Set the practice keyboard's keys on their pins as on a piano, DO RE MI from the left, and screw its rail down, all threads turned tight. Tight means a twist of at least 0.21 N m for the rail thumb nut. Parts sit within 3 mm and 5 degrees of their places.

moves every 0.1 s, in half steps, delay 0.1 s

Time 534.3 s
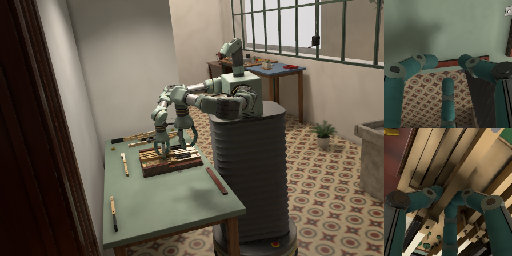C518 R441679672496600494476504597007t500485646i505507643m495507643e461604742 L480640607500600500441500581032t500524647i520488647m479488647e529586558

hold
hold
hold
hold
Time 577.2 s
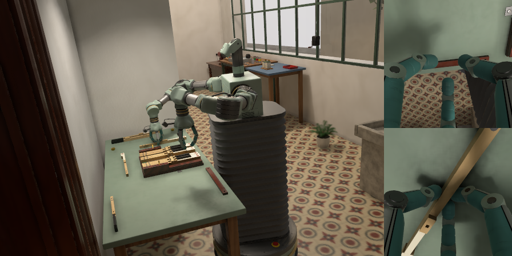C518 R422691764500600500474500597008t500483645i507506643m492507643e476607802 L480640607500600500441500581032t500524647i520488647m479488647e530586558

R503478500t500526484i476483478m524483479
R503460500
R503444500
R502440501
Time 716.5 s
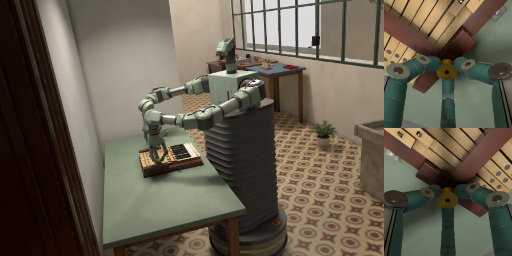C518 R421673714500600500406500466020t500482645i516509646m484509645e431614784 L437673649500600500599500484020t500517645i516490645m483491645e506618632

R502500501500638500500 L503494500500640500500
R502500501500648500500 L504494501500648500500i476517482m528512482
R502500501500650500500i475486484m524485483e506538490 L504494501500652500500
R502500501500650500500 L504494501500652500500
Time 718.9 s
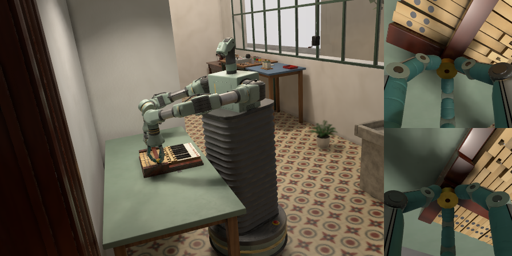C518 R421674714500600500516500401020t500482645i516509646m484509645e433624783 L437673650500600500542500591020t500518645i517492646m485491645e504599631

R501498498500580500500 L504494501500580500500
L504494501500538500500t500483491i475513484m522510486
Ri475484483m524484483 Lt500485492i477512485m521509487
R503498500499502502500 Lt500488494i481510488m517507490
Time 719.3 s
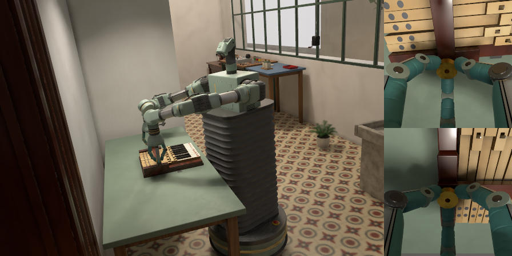C518 R421674714501600500472501404020t500482645i516509646m484509645e433625782 L437673650500600500578500563020t500517645i517491646m485491645e504598632

Lm518507490
hold
Rt500517491i480489488m519488488 Lt500490496i485509492m515506493
Rt500506498i493496497m507496497 Lt500497499i495503498m505502498
Rt500499500i501500500m499500500 Lt500501500i501500500m499500500
Rt500498500i502501500m498501500 Lt500502500i502499500m498499500
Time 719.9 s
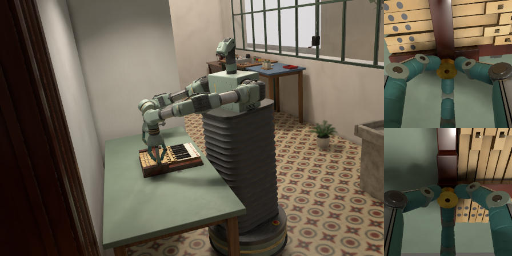C518 R421674714500600500471500404021t500482645i516509646m484509645e433626783 L437673650500600500578500562022t500518646i517490646m484490646e504598632

Rt500497500i502501500m497501500 Lt500503500i502499500m498499500
Rt500496500i503502500m497502500 Lt500504500i503498500m497498500
Rt500494500i506504500m495503500 Lt500506500i504497500m495497500
Rm496503501 Lt500505500i504497500
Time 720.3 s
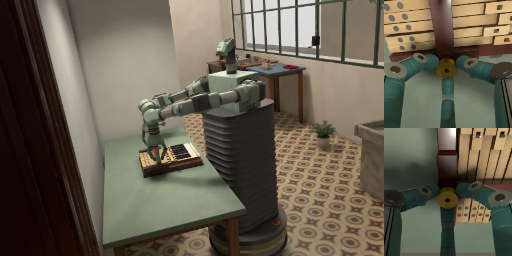C518 R421674714500600500471500404029t500477646i519511646m480511645e433626783 L437673650500600500578500562029t500522646i520489646m480489646e504598632

Rt500496501m496502501 Lt500504500
Lt500502501
R503496500500492500500 L504498498500492500500m499499501
R503496500500454500500 L504498498500454500500t500501501
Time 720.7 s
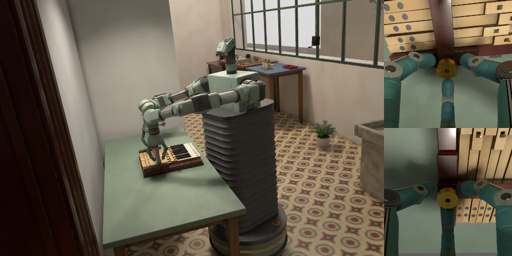C518 R421674714500600500471500404039t500472646i524514646m477513646e433626783 L437673650500600500578500562038t500527646i523486646m477486646e504598632

R503494500500410500500 L503498500500410500500i501500500m499500500
R503494500500374500500 L503498500500376500500
R504494498500358500500 L503496500499360502500e499518502
R504494498500354500500 L503496500499356502500
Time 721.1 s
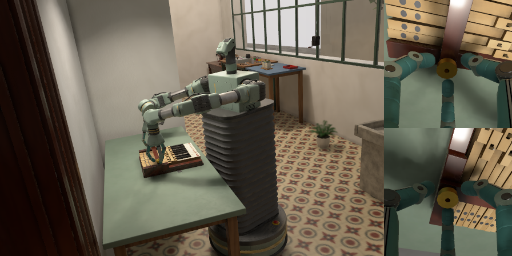C518 R421674714500600500509500400039t500472647i524514646m476513646e433623783 L437673650500600500549500587039t500528647i524486646m476486647e504598632

R503492500500354500500 L504496501499354502500
R503494500500354500500 L506498500502354501500
R503496500500352500500 L506498500502352501500
R503496500499352502500 L503496500500352500500
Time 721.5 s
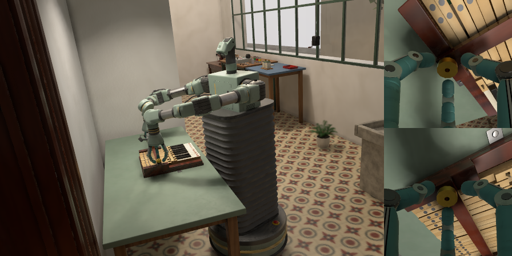C518 R421673714500600500579500439039t500472647i524514646m476513646e431616784 L437673650500600500471500596040t500528647i524486646m476486646e504601631

R503496500499352502500 L503498500500354500500
R503496500499352502500 L503498500500354500500
R503496500500352500500 L504498501500354500500e496524505
R503496500500352500500 L504498501500354500500
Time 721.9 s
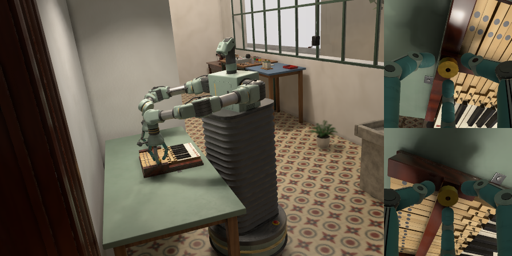C518 R421673714500600500598500517039t500472647i524514646m476513646e431611784 L437673650500600500410500544040t500528647i524486646m476486646e504602631

R503496500500354500500 L504496501500352500500
R503496500500354500500 L504496498499352502500
R503496500500352500500 L503496500500354500500
R503496500500352500500 L503498500500354500500
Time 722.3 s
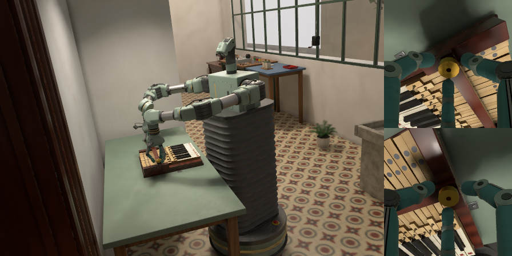C518 R421673714500600500554500584039t500472647i524514646m476513646e430606784 L437673650500600500407500464040t500528647i524486646m476486646e505606630

R503496500500352500500 L503498500500354500500
R503498500499352502500 L504498501500354500500
R503498500499352502500 L504498501500354500500e499528507
R504498501500352500500 L506496500500354500500
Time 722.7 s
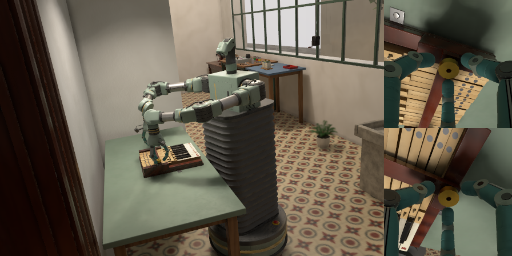C518 R421673714500600500474500597039t500472647i524514646m476513646e430601783 L437673650500600500463500407040t500528647i524486646m476486646e505608630

R503496500500352500500 L504498498500352500500
R503496500500352500500 L504498498500352500500
R503496500500352500500 L503498500500354500500
R503496500500354500500 L504498501500354500500
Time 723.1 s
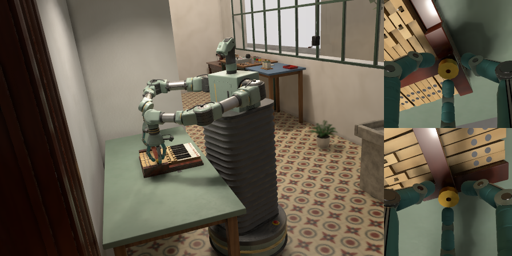C518 R421673714500600500407500537039t500472647i524514646m476513646e430596782 L437673649500600500552500415040t500528647i524486646m476486646e505613631

R503496500500360500500t500504500i497499500m503499500 L503496500500362500500t500495499i497501500m503502500
R503496500500398500500t500511500i491495501m509495501 L504498501500398500500t500489499i490505500m509505500
Rt500508500i493496501m507497500 Lt500492497i492505497m509505497
Rt500508497i491494496m510494496 Lt500499500i499501500m502501500
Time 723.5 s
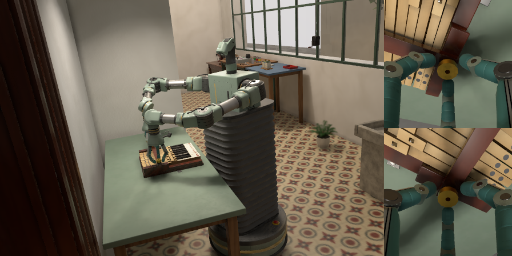C518 R421673714500600500404500472033t500476647i522513646m478512647e430594781 L437673650500600500593500464033t500523646i522487646m478488646e506616631

Rt500516492i480488488m521488487 Lt500500501i497502501
Rt500511495i487492493m515492492 Lt500490497i487507495m514508494
Rt500513494i485491492m517490491 Lt500480491i475514485m526515485
Rt500515493i483490490m519489489 Lt500479488i474515481m529516481
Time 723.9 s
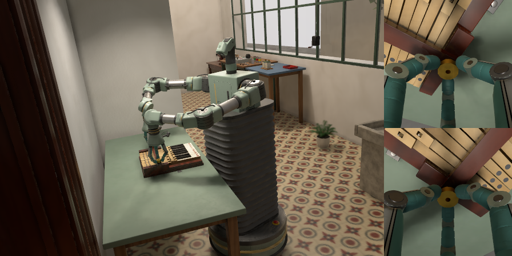C518 R421673714501600500407501463021t500482646i516510645m483510646e430594781 L437673650500600500596500473024t500519646i516491646m481489646e506616631

R504496498499508502500i483489490m519488489 L506496500500508500500t500484492i480512487m522513487
R504496498499548502500 L506494500500548500500t500486493i482511489m521511488
R503496500500594500500t500514493 L504494501500594500500t500487493m520511488
R503496500500630500500t500515492i482489489m520488488 L503496500500630500500t500485492i480513487m523512486e496484505
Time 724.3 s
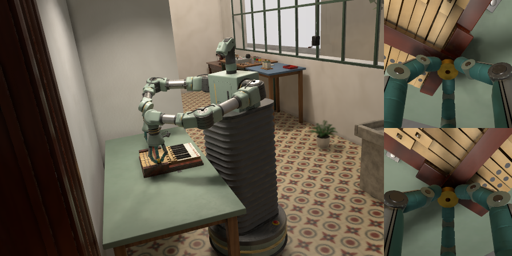C518 R421673714500600500405500469021t500482646i516509645m483510646e430594782 L437673650500600500595500467021t500518645i515491645m482491646e506616631

R503496500500646500500t500514493i484490490m518488489 L504496501500648500500t500483491i478514485m525513484
R504496498502652501500 L504496501500652500500t500480489i476515483m528514482
R504496498500654500500t500515493i482489490m519487489 L504494501500654500500
R504496498500654500500t500517491i480488487m522485486 L504494501500654500500
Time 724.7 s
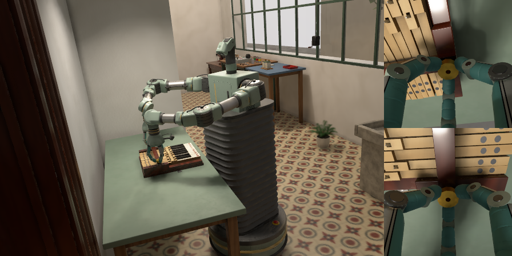C518 R421673714500600500409500542021t500482645i516509645m484510646e430597782 L437673650500600500546500411021t500518645i515491645m482491646e505613631

R503494500500654500500t500519490i477486485m524484484 L504496501500654500500m527513482
R504494501500652500500t500520489i476485484m525483482 L504494501500654500500
R506496500500652500500i477485484m524483483 L504494501500652500500
R506496500500654500500 L504494501501652498500
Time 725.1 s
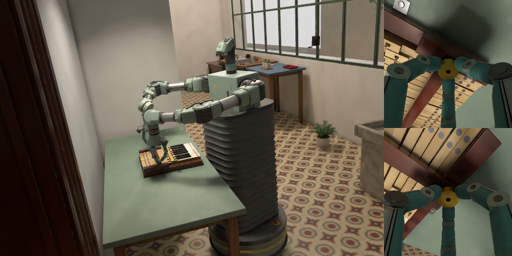C518 R421673714500600500473500596020t500483645i516510645m484510646e430601783 L437673649500600499463499407021t500518645i515491645m483491645e505608630

R506496500502654501500 L504494501501654498500
R504494498502654501500 L504496501500654500500
R504496498502652501500t500519489i477487485m523484484 L506494502502654501500e495490506
R504496498500654500500 L506494502502654501500
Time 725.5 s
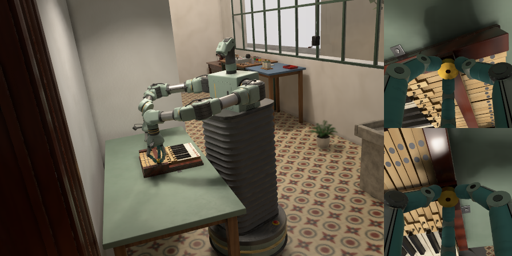C518 R421673714500600500555500583020t500482645i516509645m484510646e430606784 L437673649501600500405500467021t500518645i515492645m483491645e505605630

R504494498500654500500 L507494501500654500500
R506494500500654500500 L506496502500654500500
R506496500500652500500t500520489i476486484m523482483 L506494502500654500500
R504496498500652500500 L506494502501652498500
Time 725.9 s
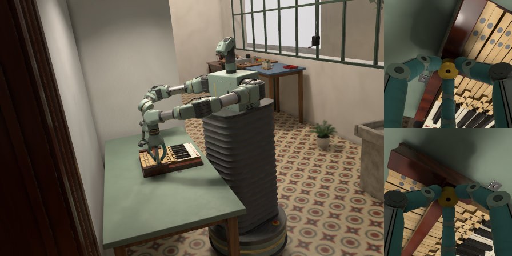C518 R421673714500600500599500512020t500482645i516509645m484510646e431610784 L437673649500600500414500550020t500518645i516492645m484491645e505602630

R504496498500654500500 L506494500500652500500
R504494498500654500500 L506494500500654500500
R504494498502654501500 L506494500500654500500
R504494498502652501500 L506494500500654500500i474514482m526514483e492500509
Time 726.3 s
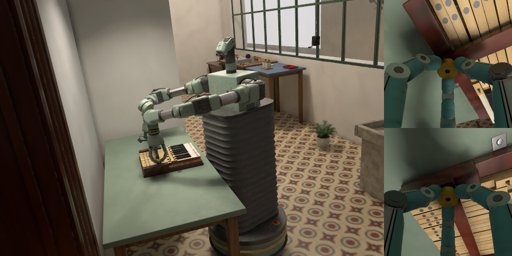C518 R421673714500600500574500433020t500482645i516509645m484509646e432616784 L437673650500600500481500598020t500518645i516492645m484491645e504600631

R504494498500654500500 L506494500500654500500
R504496498499654502500 L506496500500654500500
R504496498500646500500 L506494500500646500500
R504496498500606500500 L504494501500606500500
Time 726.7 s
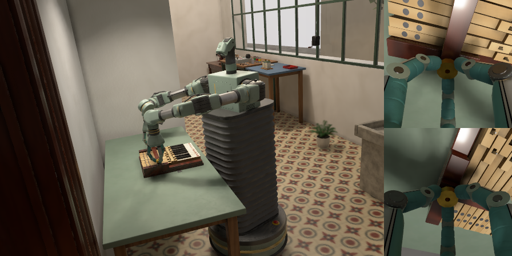C518 R421673714500600500498500400020t500482645i515509645m484509646e433622783 L437673650500600500562500578020t500517645i516491645m484491645e504599631

hold
L504494501500522500500t500482491i476514484m524512485
Ri478486485 Lt500487494i482511489m519509490
hold
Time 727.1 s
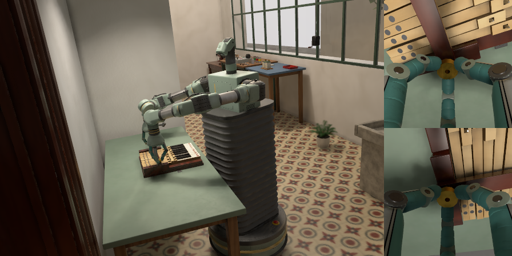C518 R421673714500600500453500412020t500482645i515509645m483509646e433625783 L437673650500600500591500542020t500517645i516491645m483491645e504598631

hold
Rt500511495i488492494m513491493 Lt500493497i490505495m510505495
Rt500501500i499500500m501500500 L506496500t500499500i499500500m500501500
Rt500499500i501501500m499501500 Lt500501500i501499500m499500500
R504496501t500498500i502501500m498501500 Lt500503500i502499500m498499500
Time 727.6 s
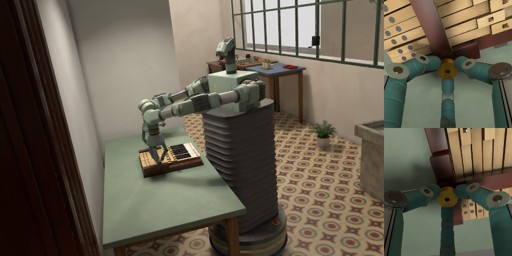C518 R421673714500600500453500412023t500480646i516510646m482509646e433625782 L437673650500600500591500542024t500519646i517490646m482489646e504598632

Rt500497499i503502499m498501499 Lt500504499i503499499m498499499
Rt500494500i506503500m496503500 Lt500506500i505497500m495498500
Rm495504500 Lt500506500i505497500m495498500
Rt500495501i505502501 Lt500505501
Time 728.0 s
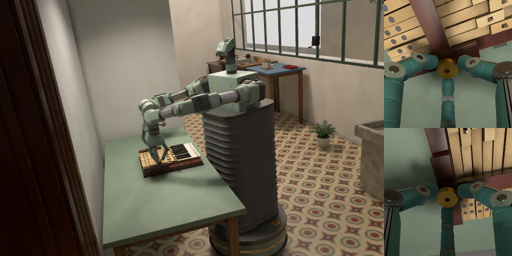C518 R421673714500600500453500412032t500476646i520512645m479511646e433625783 L437673650500600500591500542032t500524646i521488646m479488646e504598632

Rm498502500
Li501499501
R501496498500476500500 L503496500500474500500m500499501
R501496498500430500500 L503496500500428500500
R501496498500386500500 L503496500500384500500
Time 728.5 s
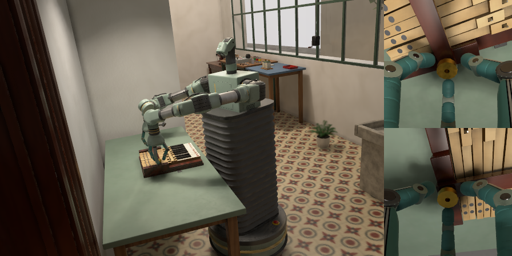C518 R421673714500600500455500411039t500472646i523513646m476514646e433625783 L437673650500600500590500544039t500527646i524486647m476487646e504598632

R503496500500358500500 L504498501500360500500
R503496500500350500500 L503498500499350502500
R503496500500348500500 L504498498499348502500
R503498500499348502500 L504496498500346500500
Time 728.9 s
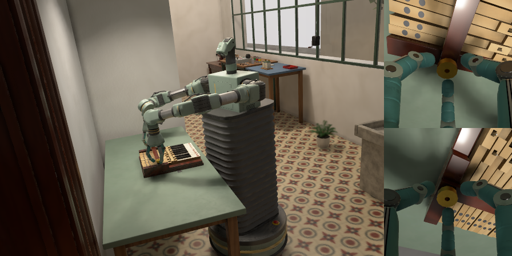C518 R421673714500600500523500403039t500472646i523513646m476514646e432620783 L437673650500600500542500591040t500527646i524486647m476486647e504599632

R503498500499348502500 L504498498500348500500
R503496500500346500500 L504498501500348500500e499522502
R503496500500346500500 L504498501499348502500
R503496500500346500500 L504498501500346500500
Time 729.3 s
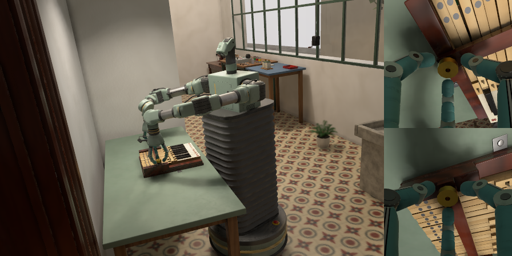C518 R421673714500600500588500453039t500472646i523513646m476514646e431614784 L437673649500600500459500591040t500527646i524486647m476486647e504600631

R503496500500348500500 L503496500499346502500
R503496500500348500500 L503496500500346500500
R503496500500348500500 L504496501500346500500
R503496500500346500500 L504498501500346500500
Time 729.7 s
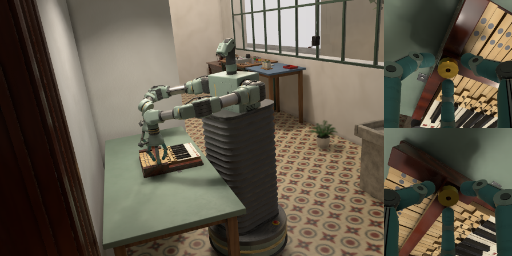C518 R421673714500600500593500536039t500472646i523513646m476514646e430609784 L437673650500600500404500528040t500527646i524486647m476486647e504603631

R503496500500346500500 L503498500499346502500e499526504
R503498500500346500500 L503498500499348502500
R503496500500348500500 L504498498500348500500
R503498500499348502500 L506498500500348500500
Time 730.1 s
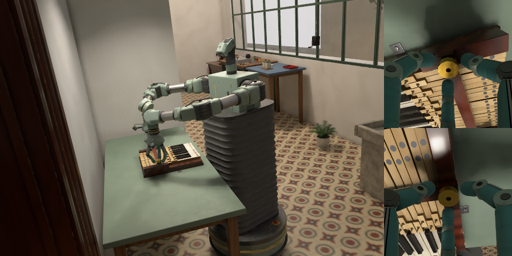C518 R421673714500600500533500594039t500472646i523513646m476514646e430604783 L437673650500600500416500445040t500527646i524486647m476486647e505606630

R503496500499348502500 L506498500500346500500
R503496500500346500500 L504496501500346500500
R503496500500346500500 L503496500500346500500
R503496500500346500500 L503496500500348500500
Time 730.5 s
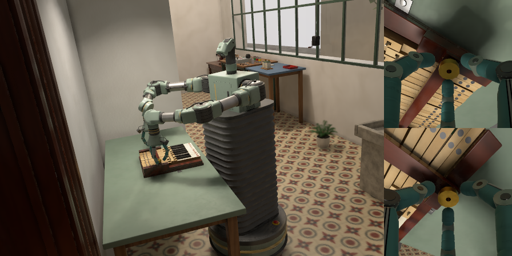C518 R421673714500600500451500587039t500472646i523513646m476514646e430599783 L437673650500600500486500401040t500527646i524486647m476486647e505609630

R503498500500348500500 L503498500500348500500e498532512
R503498500500348500500 L503498500499346502500
R503498500500346500500 L504498501499346502500
R503496500500372500500t500508500i494496500m506496500 L504498501500372500500t500492501i492505500m505503500
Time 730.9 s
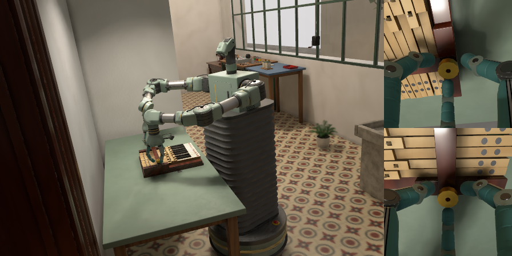C518 R421673714500600500400500509039t500472646i523513646m476514646e430594782 L437673650500600500574500433040t500527646i524486647m476486647e505615631

R504496501500418500500t500503499i497498499m503498499 L504498501500418500500t500490501i491505500
Rt500512496i485492494m515491494 L503496500t500495500i495503500m505503500
Rt500505500i497498500m503498500 Lt500495499i496503499m505503499
R503498500t500502501i502501502 Lt500497499i498501499m502501499
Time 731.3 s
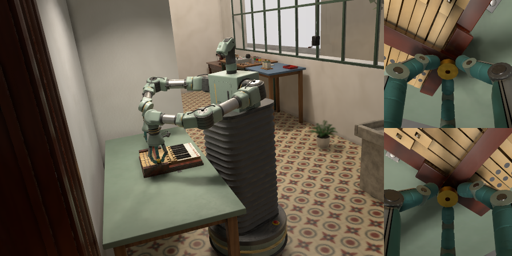C518 R421673714500600500407500464027t500478645i518510645m481511645e430593781 L437673650500600500596500472026t500520647i517490647m480488647e505616631

Rt500503499i494497498m506497498 Lt500492497i491505496m508505496
R503498500502500501500t500514492i479488488m521488488 Lt500488495i485508493m513508493
Rt500517490i477487485m524487485 Lt500486494i483510491m516510492
R503496500500526500500i479488487m522487486 L503496500500526500500i484509491m515508492
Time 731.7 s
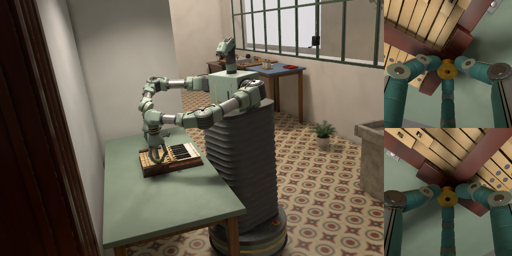C518 R421673714500600500407500463022t500481645i516509645m483510645e430593781 L437673650500600500596500473022t500518647i516491647m482490646e505616631

R503496500500572500500i479488486m522487485 L503496500500572500500t500490496i488507494m511506495
R503496500500614500500t500516491 L503496500500614500500i489506494m511505495
R503496500500640500500t500517491i478488486m522486485 L503496500502640501500i489507494
R503496500500650500500i477488485m523485484 L503496500502650501500t500489495m512504495
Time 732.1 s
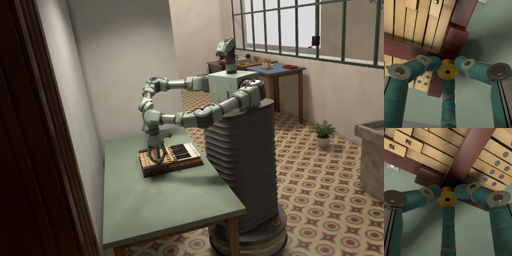C518 R421673714500600500400500492020t500482645i516509645m485510645e430594781 L437673650501600500584499446022t500518647i515491646m482491646e505615631

R504496498500652500500t500518490 L503496500502654501500i488508493m513505494
R506496500500654500500t500521488i474486481m526483480 L504496501500654500500t500488494i486509492m514505493
R504496498500654500500t500523486i471484478m529481477 L504496501500654500500i487509493m514505494
R506496500500654500500 L503496503500654500500
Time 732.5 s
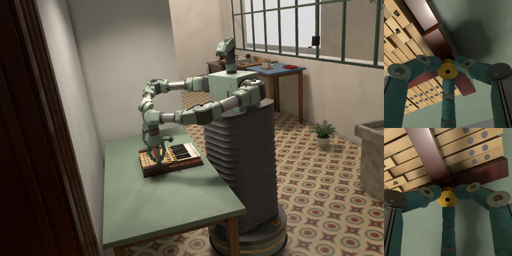C518 R420673714500600500427500569020t500482644i516509645m485510645e430598782 L437673649500600500515500401022t500518647i515491646m482491646e505611630

R504496498500652500500i472483479 L503496503500654500500t500487494i486509492m515505493
R504496498502652501500 L505496504502654501500
R504496498502652501500 L506496502502652501500i485509491e493490505
R504496498502654501500 L506496502501652498500
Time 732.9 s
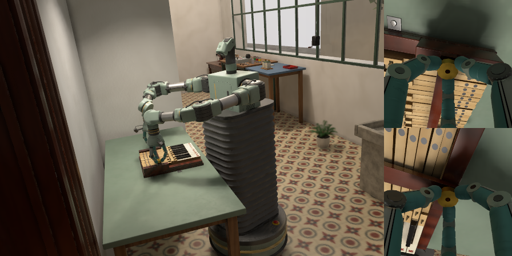C518 R421674714501600500505500600020t500482644i516509644m485510644e430602783 L437673649500600499435500424021t500518647i516491646m483490646e505607630

R504496498499654502500m527480477 L506496502500652500500
R504496498499654502500 L506496502500654500500t500486494
R504494498499654502500 L506496502500654500500
R504494498500654500500 L507496501501654498500
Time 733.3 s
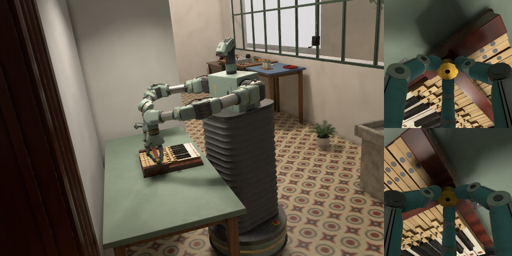C518 R421674714500600500579500562020t500482644i516509644m486510644e430607784 L437673649500600500400500499021t500518647i516491646m483490646e505604630

R504496498500654500500 L507496501501654498500
R501496498500652500500 L507496501501654498500
R503496500500652500500i471485479m527479477 L507496501500654500500
R503496500500652500500 L507496501500652500500
